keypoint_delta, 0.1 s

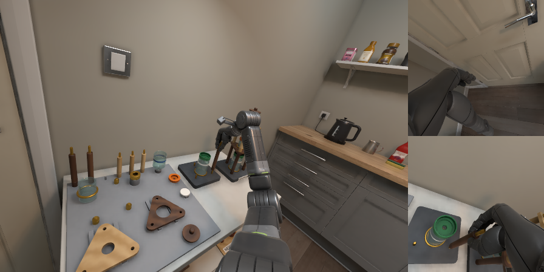R 153 316 675, -3 100 5, -30 -6 95, 10, tips 16 34 124, 22 59 127, 4 58 127, -10 40 66, -21 39 60. L -440 113 0, 0 100 0, 92 0 -38, 96, tips 15 12 123, 21 -106 124, 4 -106 125, -13 -107 122, -28 -104 102. Base. Head -68 17. Camera 496, 9 38 92, 97 -23 0

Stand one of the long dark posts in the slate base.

R499505495498499517504499498t499508497i500497499m500495498l501500500 L500500500 B500500500 E501500
